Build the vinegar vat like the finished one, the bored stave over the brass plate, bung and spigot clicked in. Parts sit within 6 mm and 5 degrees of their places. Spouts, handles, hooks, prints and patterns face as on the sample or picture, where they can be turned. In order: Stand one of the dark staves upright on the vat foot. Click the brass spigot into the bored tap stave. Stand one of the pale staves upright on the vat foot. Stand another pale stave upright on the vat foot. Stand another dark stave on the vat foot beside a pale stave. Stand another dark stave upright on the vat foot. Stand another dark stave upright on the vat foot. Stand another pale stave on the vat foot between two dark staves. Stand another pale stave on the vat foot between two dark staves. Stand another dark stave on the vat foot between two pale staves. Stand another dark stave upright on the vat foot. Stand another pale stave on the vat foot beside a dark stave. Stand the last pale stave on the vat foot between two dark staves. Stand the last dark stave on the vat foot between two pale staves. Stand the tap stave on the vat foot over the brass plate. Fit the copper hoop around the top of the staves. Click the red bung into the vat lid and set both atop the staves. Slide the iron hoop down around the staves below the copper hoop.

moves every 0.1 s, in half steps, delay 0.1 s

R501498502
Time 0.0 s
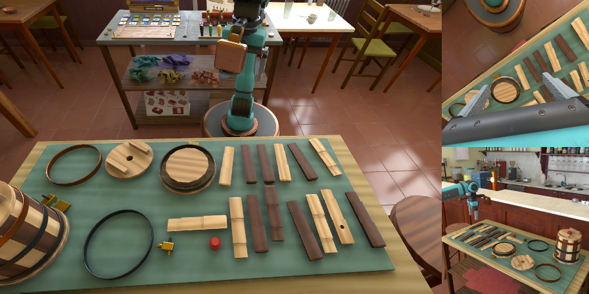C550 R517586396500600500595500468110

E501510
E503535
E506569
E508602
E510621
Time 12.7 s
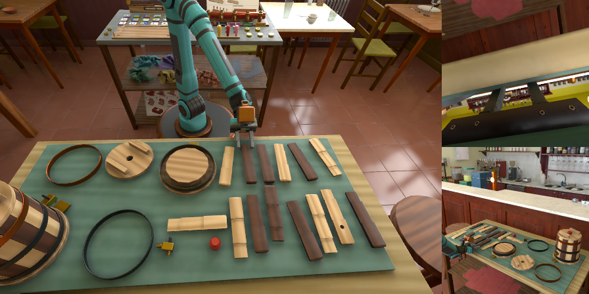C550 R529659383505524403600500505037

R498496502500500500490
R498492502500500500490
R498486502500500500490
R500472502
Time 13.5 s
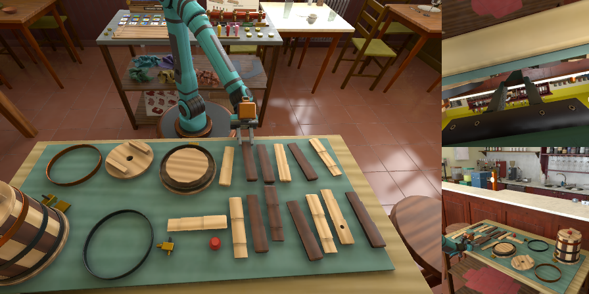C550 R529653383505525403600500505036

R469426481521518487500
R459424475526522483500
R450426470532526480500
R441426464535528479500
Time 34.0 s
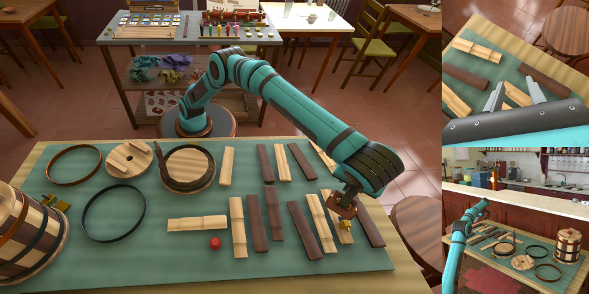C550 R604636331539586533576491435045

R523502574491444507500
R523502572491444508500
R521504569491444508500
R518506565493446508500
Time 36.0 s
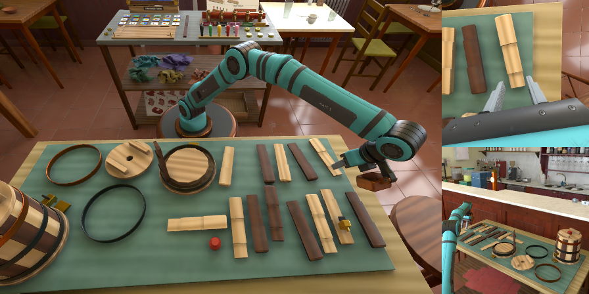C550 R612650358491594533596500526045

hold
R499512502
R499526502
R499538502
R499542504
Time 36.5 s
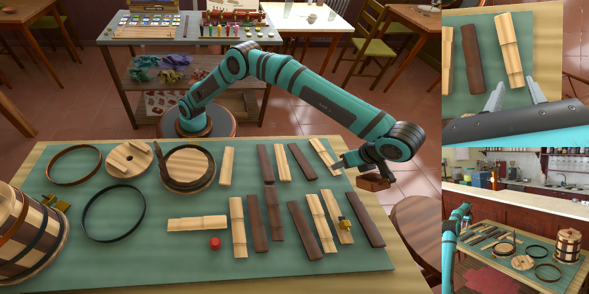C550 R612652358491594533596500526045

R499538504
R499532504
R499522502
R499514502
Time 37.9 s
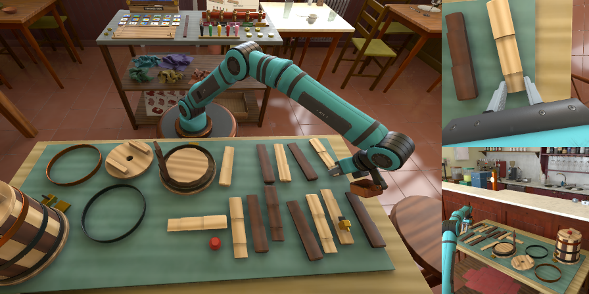C550 R612660358491594533596500526036

R497462503
R498448501498502499500
R489438501495506505500
R479434501487512509500
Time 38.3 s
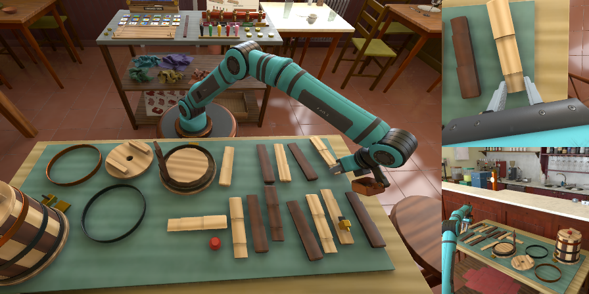C550 R612657358491594533597500526036

R465434499480518513500
R451436498473524518500
R439438497469528522500
R429440497465530524500
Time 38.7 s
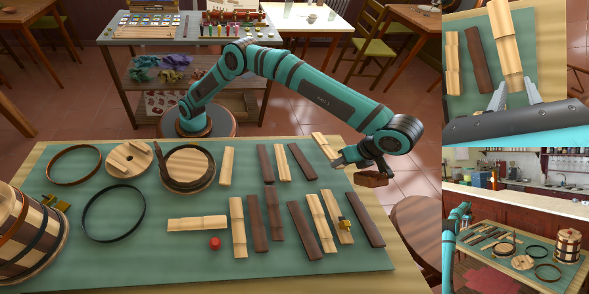C550 R608647357488596526598507518036

R420440497464532525500
R412442497463532525500
R404440497463534524500
R398442498464534526500
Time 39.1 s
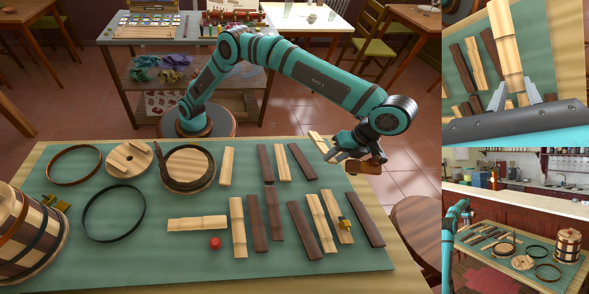C550 R597639357479597511598521500036

R392442498463534526500
R385442500463532527500
R382444499462532525500
R377444501463532525500
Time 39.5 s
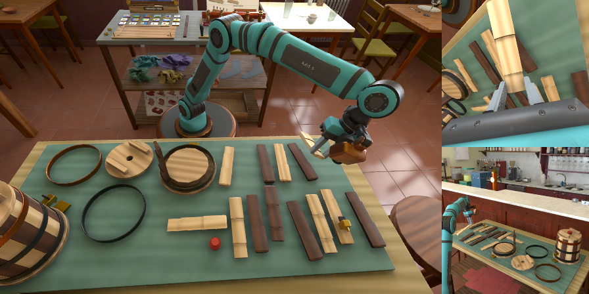C550 R582631356467595497592531478036

R375444503463534524500
R373446503462534525500
R372446503463534525500
R370448504462532527500
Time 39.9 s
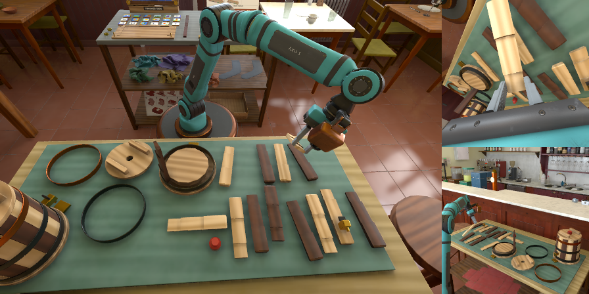C550 R563623356455588486582536456036

R371450505462532526500
R371452506461532525500
R373454509463534525500
R374456508464534526500
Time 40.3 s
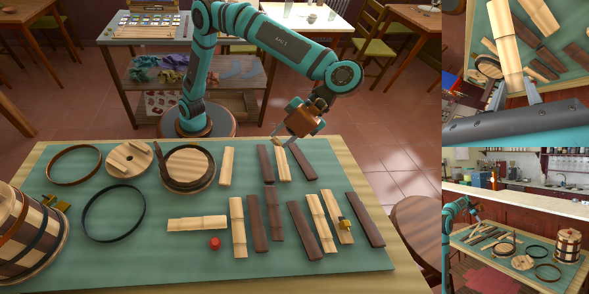C550 R544616356441578479569535436036

R377458511463534525500
R380462513463534526500
R385464515462534525500
R390468515462534526500
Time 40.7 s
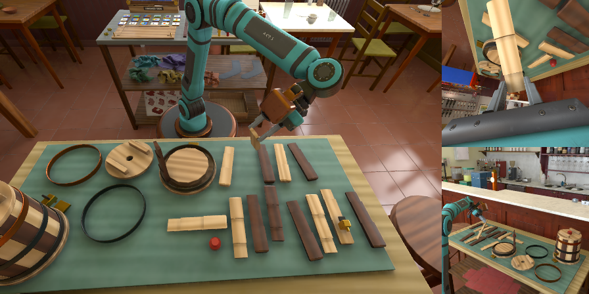C550 R528611357429567476554529421036

R397472516463534525500
R404478515463532526500
R411484515465532526500
R418490515466530524500
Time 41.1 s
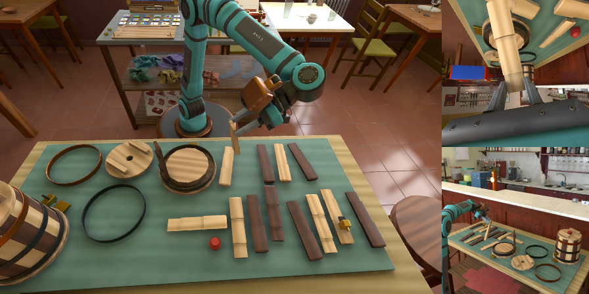C550 R510606359417551479534517407036

R431496514471526520500
R439504511475522516500
R455514509483516513500
R468520506
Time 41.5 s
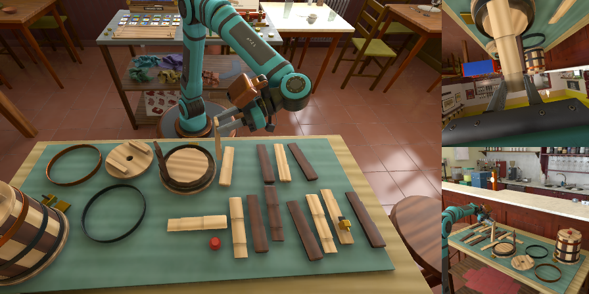C550 R499605360409538484519504402036

R479520503
R488516502
R492510501
hold
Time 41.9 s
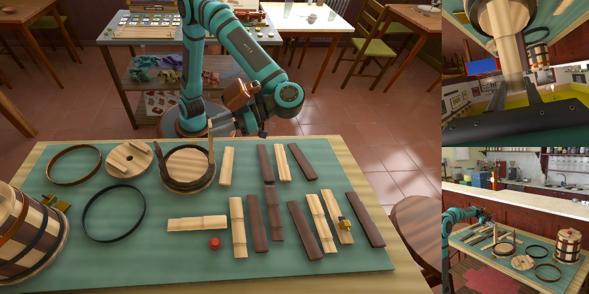C550 R495609361407534486515500401036

hold
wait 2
R497498504
R497502504
R495508503
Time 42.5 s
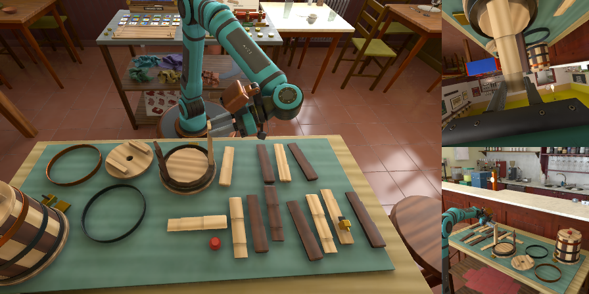C550 R494610361407534486515500401036

R496512501
R498514502
R498514502
R499514504
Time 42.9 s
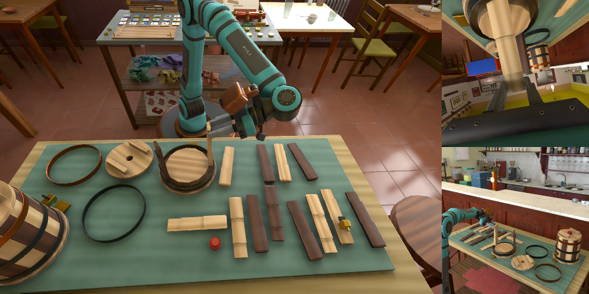C550 R494611360407534486515500401036

R499514504
R497514504
R498514502
R498514502
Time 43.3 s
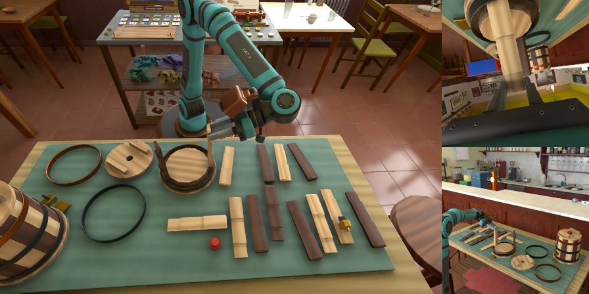C550 R494614361407534486515500401036

R500514502
R500512502
R499508504
hold
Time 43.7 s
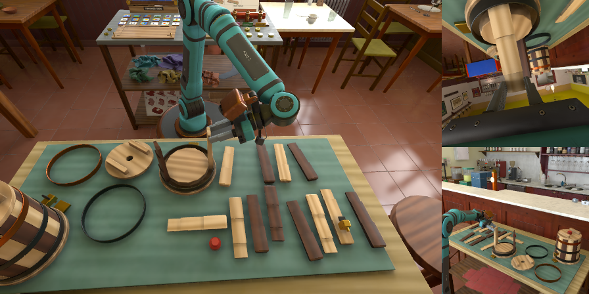C550 R494616360407534486515500401036

hold
R498500502500500498500
hold
hold
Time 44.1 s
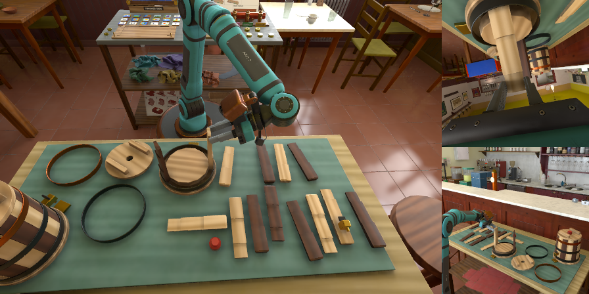C550 R494617361407534486515500401036

R500498502500500500500
hold
hold
hold
R500496502500500500500
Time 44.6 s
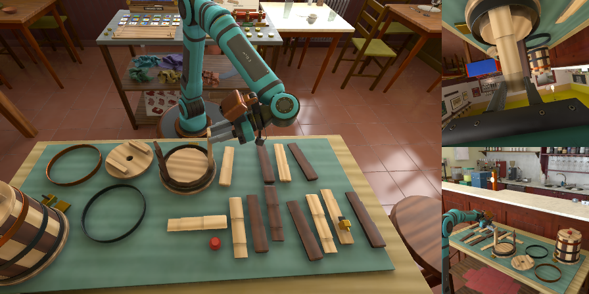C550 R494617360407534486515500401036

hold
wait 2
R497496504500500500510
R497498504
hold
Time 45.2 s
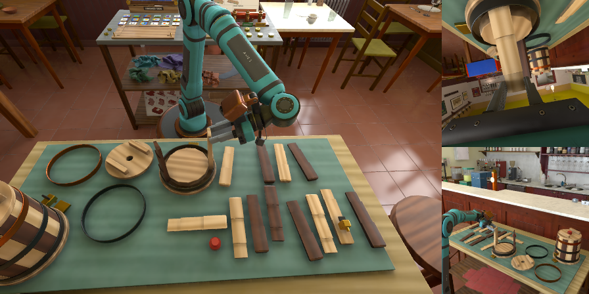C550 R494617360407534486515500401036

hold
hold
R500498502499500494500
R499498504500500486500
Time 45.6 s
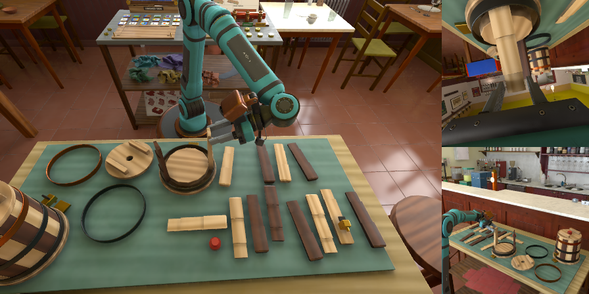C550 R494617360407534486515501401046

R499498504502500472500
R499498504506500462500
R502498502507500453500
R504498503507500449500
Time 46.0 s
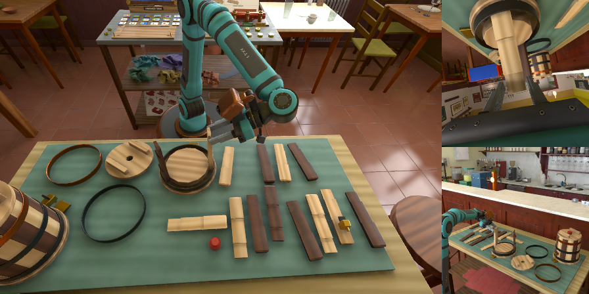C550 R494617361411543487515500401046

R504500503506500444500
R503498505506500444500
R504500503506500444500
R504500503508500445500
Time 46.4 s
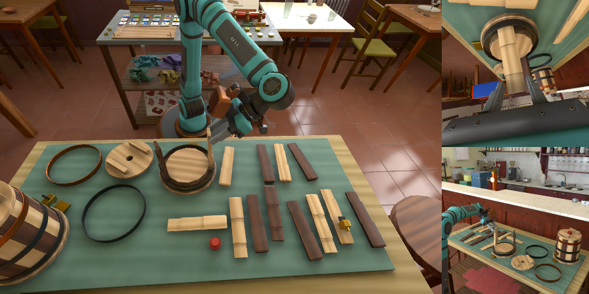C550 R495618361426566489514500401046

R506500503507500451500
R503498505506500458500
R504498503505500468500
hold
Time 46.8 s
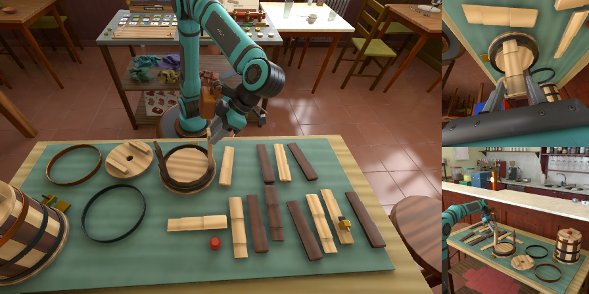C550 R496618361445583492514500401046

R500498502502500488500
hold
hold
hold
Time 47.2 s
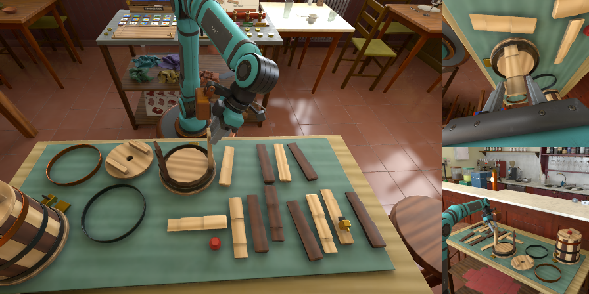C550 R496618361453588493514500401046

R500498502498500500460
R500498502498500500460
R500498502500500500462
hold
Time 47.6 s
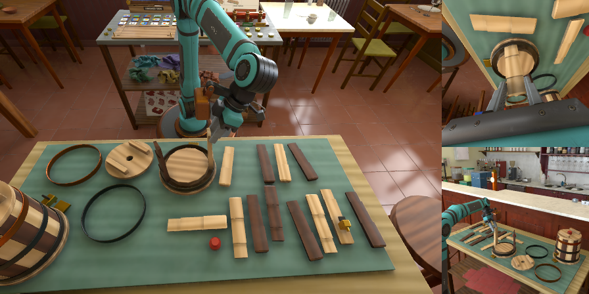C550 R496618361453588493514500401036

hold
R497492504
R497486504
R497472504
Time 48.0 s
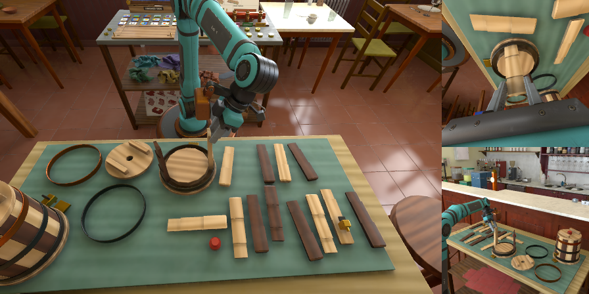C550 R496618361453588493514500401036

R499460504
R500450502
R500446502
R498448498498506500500
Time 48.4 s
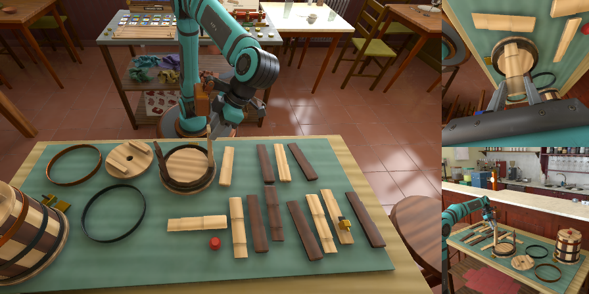C550 R496614361454588494514500401036

R499454490498516500500
R503464480500528500500
R504476470500538500500
R505486464500546500500
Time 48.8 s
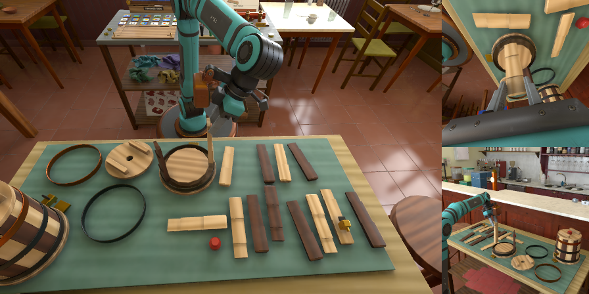C550 R496607360454588496508499400036

R503492462500548500500
R501500466500548500500
R499508470500544500500
R495514479500532502500
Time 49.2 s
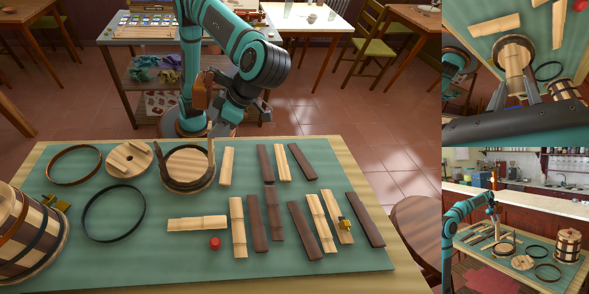C550 R497606354454589507485500401036

R490522490500520500500
R489522499
R489518505500504500500
R493512504
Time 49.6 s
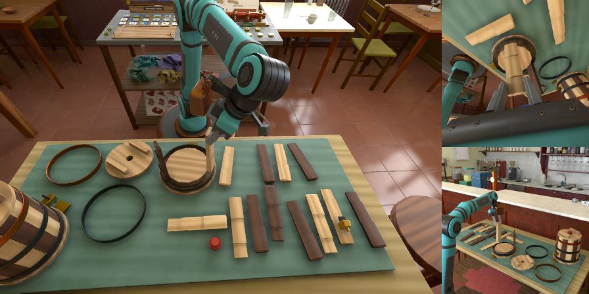C550 R496609351455588514471500404036

R495504504
hold
hold
hold
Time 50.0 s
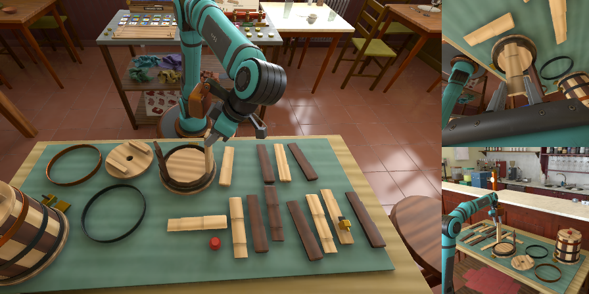C550 R495610351455588514470500405036

R499498503
R499502503
R497508503
R497512503
R497514503
R499512503
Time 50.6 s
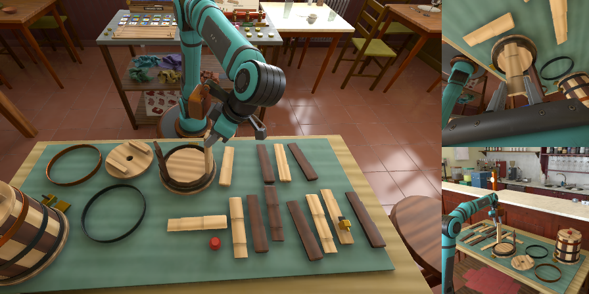C550 R495612351455588514470500405036

R499512503
R499512503
R499514503
R499514503
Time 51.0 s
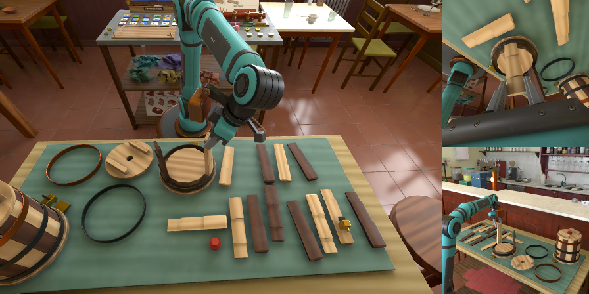C550 R495614351455588514470500404036

R499514503
R499514503
R499514503
R499510503
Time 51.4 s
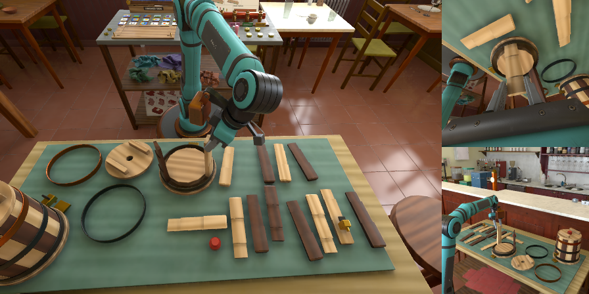C550 R495617351455588514470500405036

hold
hold
hold
hold
R499498503500500500510
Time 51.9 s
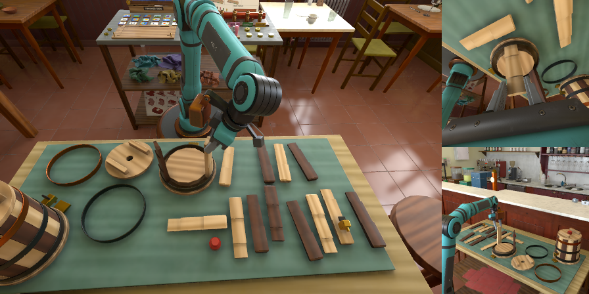C550 R495618351455588514470500405036

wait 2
R499498503
hold
R504494501
R510488499
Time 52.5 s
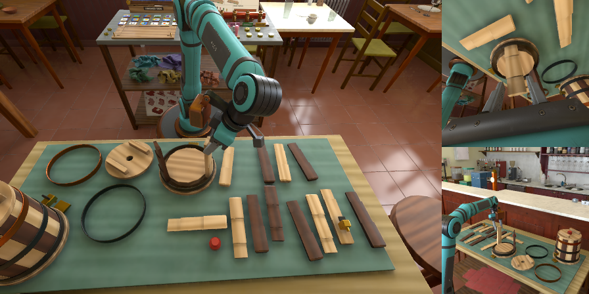C550 R495618351455588514470500405046

R524480495
R537470491
R546470492497496503500
R551476497494488506500
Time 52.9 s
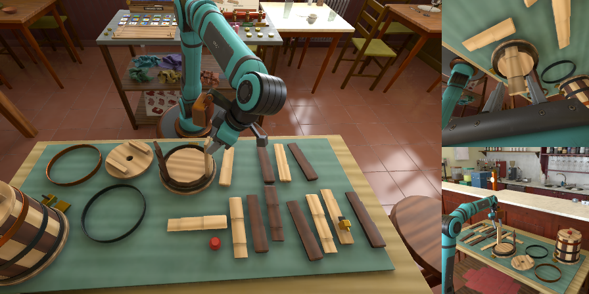C550 R498616350455588514470500405046

R549488504490480514500
R549502511485472519500
R547514514481466524500
R547522518479462525500
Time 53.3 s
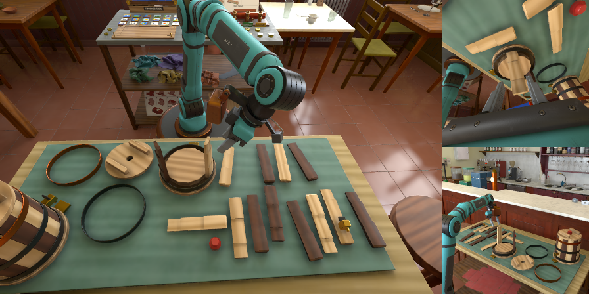C550 R505614350449586507478495403046

R548526520478458526500
R553530522479456529500
R556532522480456529500
R558534524480456528500
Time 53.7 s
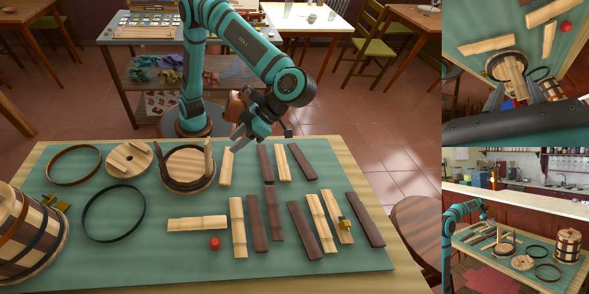C550 R513618352439578487500483401046

R561536524482456527500
R561534524483454526500
R564534527482454527500
R566532526483454526500
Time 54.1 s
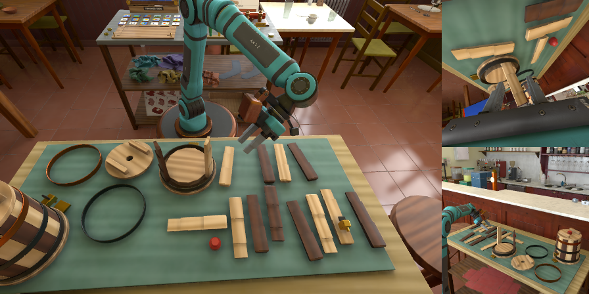C550 R522624355434566465525475406046

R568532530483454526500
R569528532485454526500
R569528535485452526500
R569526537485452526500
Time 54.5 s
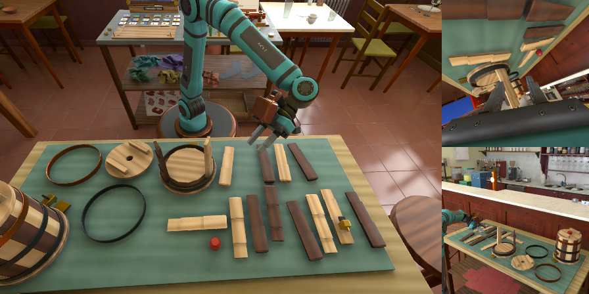C550 R532629359436553444550473418046

R569526541485452524500
R568522543485452524500
R568520548485452524500
R566520551486452523500
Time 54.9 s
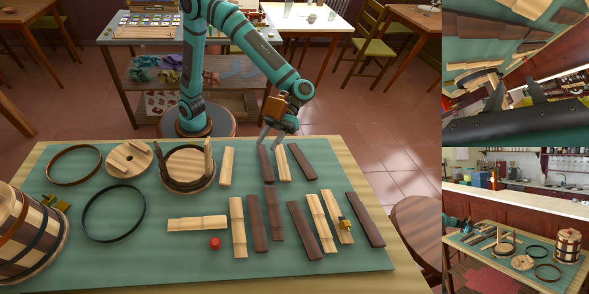C550 R541633364444541428569475432046

R563518554486452524500
R559518559487452523500
R556516560486452524500
R552516559487452524500
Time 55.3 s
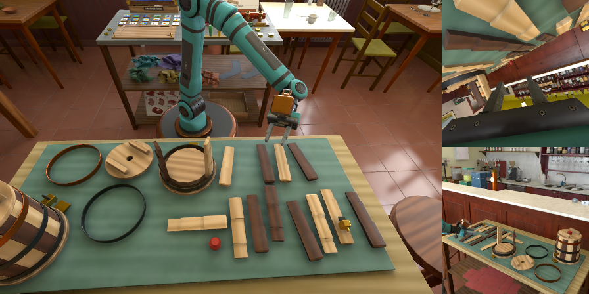C550 R552636372462527412588482456046

R548518558487454525500
R542520555489456523500
R537524550489458522500
R527528541492464518500
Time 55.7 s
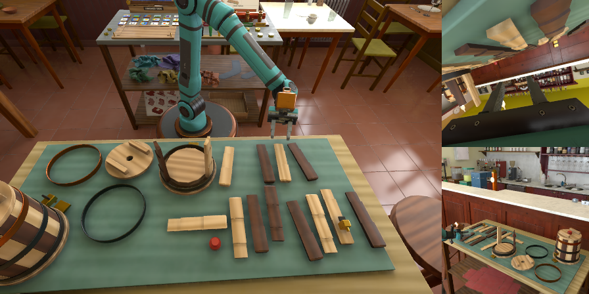C550 R560639380481517403598492479046

R519532531494474513500
R510538519497484506500
R505536510
R500532504
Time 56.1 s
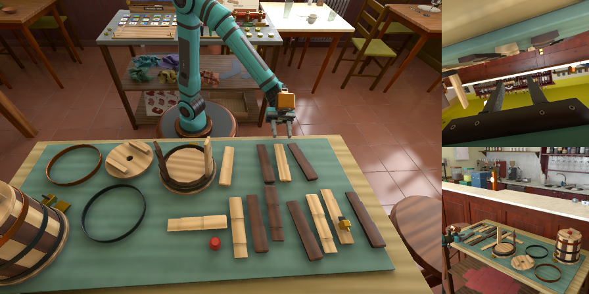C550 R563644386495513401600499495046

R500520502
hold
hold
hold
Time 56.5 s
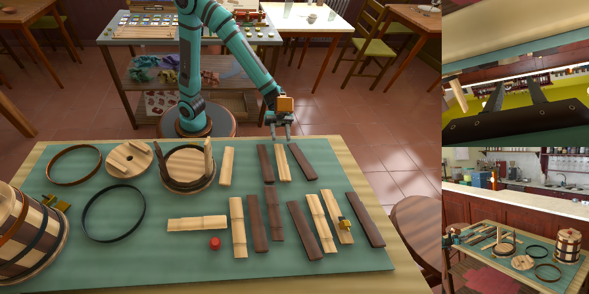C550 R564648386497513401600500497046

hold
R498512504
R498526504
R500538502
